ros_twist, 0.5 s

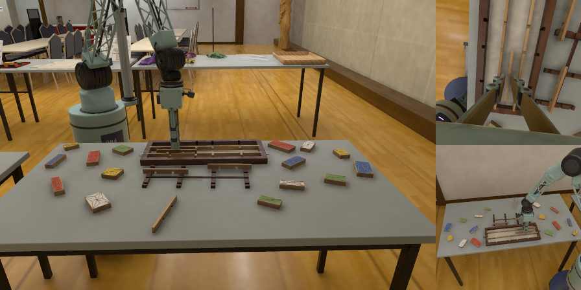R 644 29 60, 0 0 -100, 72 -69 0, 20. Base. Camera 1622 -699 585, -65 65 -41, 71 71 0

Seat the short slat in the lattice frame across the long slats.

twist: {linear: {x: -0.001, y: -0.003, z: -0.042}, angular: {x: 0.00, y: 0.00, z: 0.00}}
gripper: {position: 0.020}
cmd_vel: {linear: {x: 0.000, y: 0.000}, angular: {z: 0.000}}
